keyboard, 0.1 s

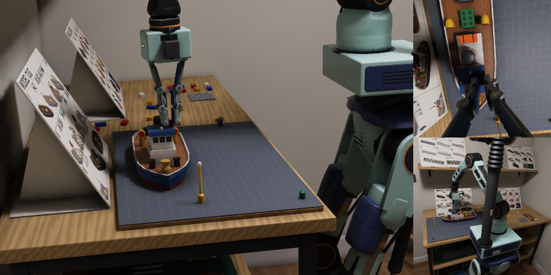R -93 360 1422, 0 100 0, 95 0 31, 11. Base. Camera 1321, -1 28 96, 100 4 0

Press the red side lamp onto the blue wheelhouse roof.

> x10
